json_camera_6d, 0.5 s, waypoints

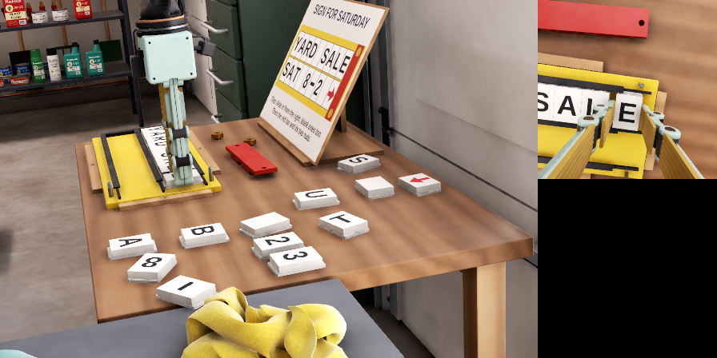R -157 -21 1472, 9 95 29, 25 26 -93, 43. Camera 456, -9 -95 -30
{"arm": {"position": [-0.157, -0.021, 1.472], "rotation": [0.965, -0.156, 0.212, 0.247, 0.262, -0.933], "gripper": 0.043}}

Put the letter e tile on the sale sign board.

{"arm": {"position": [-0.162, -0.025, 1.491], "rotation": [0.965, -0.154, 0.214, 0.249, 0.270, -0.930], "gripper": 0.034}}
